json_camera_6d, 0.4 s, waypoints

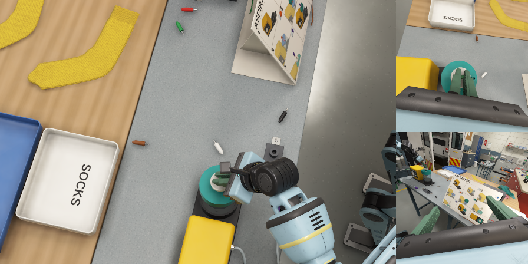R 584 -493 1547, -92 35 18, -36 -93 -5, 110. L 52 113 1496, -56 8 82, 37 -86 34, 7. Base. Camera 1638, -1 -37 -93
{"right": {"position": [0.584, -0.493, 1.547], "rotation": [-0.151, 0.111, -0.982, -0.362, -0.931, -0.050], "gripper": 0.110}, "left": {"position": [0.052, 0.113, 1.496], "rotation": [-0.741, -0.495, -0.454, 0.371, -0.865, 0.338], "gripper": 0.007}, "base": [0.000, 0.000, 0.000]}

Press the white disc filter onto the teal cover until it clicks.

{"right": {"position": [0.581, -0.493, 1.547], "rotation": [-0.153, 0.112, -0.982, -0.363, -0.931, -0.049], "gripper": 0.110}, "left": {"position": [0.051, 0.116, 1.504], "rotation": [-0.756, -0.493, -0.431, 0.372, -0.865, 0.337], "gripper": 0.000}, "base": [0.000, 0.000, 0.000]}
